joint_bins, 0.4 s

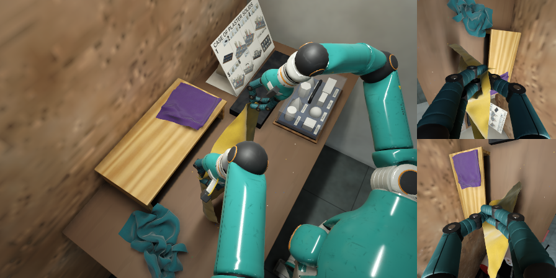R joints 111 78 -57 105 -82 97 55, 474 -230 457, 48 7 -88, -88 -1 -48, 0, tips 0 -4 142, 12 -2 144, -12 6 147. L joints 151 51 -105 97 -65 73 71, 470 43 447, 47 -1 -88, 88 1 47, 0, tips 0 -1 143, 12 -6 147, -12 -1 147. Torso joints 477. Base. Camera 278 268 1121, 31 -41 -86, -83 -55 -4

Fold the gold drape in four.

131 117 125 103 109 126 110 0 128 128 128 128 128 128 128 128 128 120 119 126 108 117 123 119 0 128 128 128 128 128 128 128 128 128 128 128 128 128
